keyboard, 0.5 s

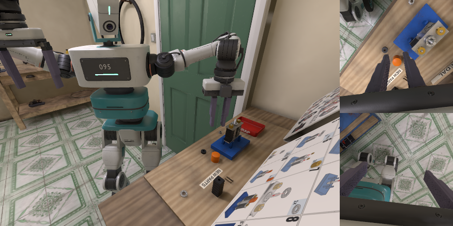R -446 151 504, 0 100 0, -100 0 6, 128. L 174 316 501, 0 100 0, 100 0 -1, 30. Camera 1309, -1 48 88, 100 2 0

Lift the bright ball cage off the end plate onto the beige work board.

L> d72 r21 w21 e41
